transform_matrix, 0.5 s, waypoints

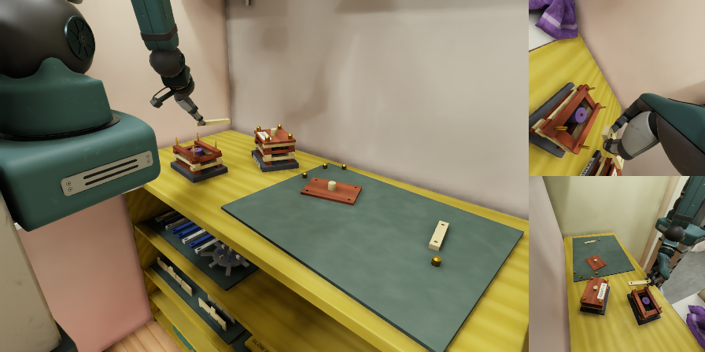R 518 252 183, 48 -21 -85, 43 90 3, 8, tips 15 30 124, 16 60 126, 7 45 63. Base. Camera -106 -461 424, 72 55 -42, 60 -80 -1
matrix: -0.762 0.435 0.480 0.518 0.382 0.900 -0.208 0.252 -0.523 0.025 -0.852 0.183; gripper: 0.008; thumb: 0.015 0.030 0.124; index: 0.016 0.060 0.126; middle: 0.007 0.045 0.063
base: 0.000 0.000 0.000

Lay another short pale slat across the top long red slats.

matrix: -0.811 0.280 0.513 0.505 0.255 0.959 -0.121 0.358 -0.526 0.033 -0.850 0.168; gripper: 0.000; thumb: 0.017 0.039 0.122; index: 0.018 0.050 0.123
